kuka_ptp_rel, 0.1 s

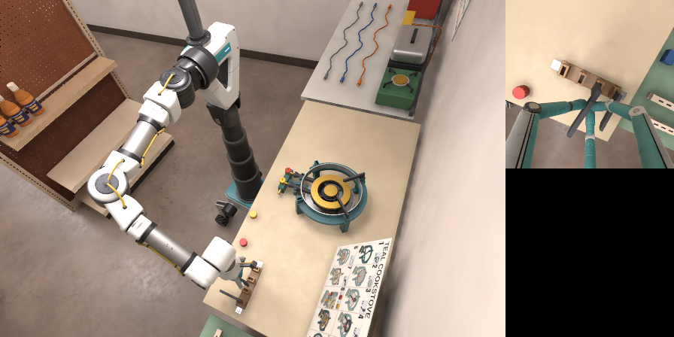R joints 79 84 -108 84 -89 60 -92, 399 -555 121, 0 0 -100, 4 -100 0, 3, tips 0 -11 198, 3 4 199, -6 4 198. Torso joints 524. Base. Camera 724 -667 1222, -41 41 -82, 83 54 -14

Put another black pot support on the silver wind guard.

PTP_REL {A1 0.10, A2 -0.43, A3 0.43, A4 1.44, A5 -0.79, A6 0.57, A7 5.98}
GRIP(6.4)
